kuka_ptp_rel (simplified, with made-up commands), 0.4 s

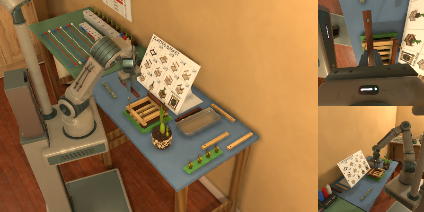R joints 50 33 88 135 -43 52 -40, 363 126 167, 0 0 -100, 96 29 0, 17. Torso joints 512. Base. Camera 55 -1263 1298, 24 71 -66, 94 -33 -2

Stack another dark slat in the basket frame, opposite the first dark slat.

PTP_REL {A1 17.41, A2 3.02, A3 4.56, A4 3.06, A5 -3.07, A6 1.63, A7 -10.11}
GRIP(0.0)
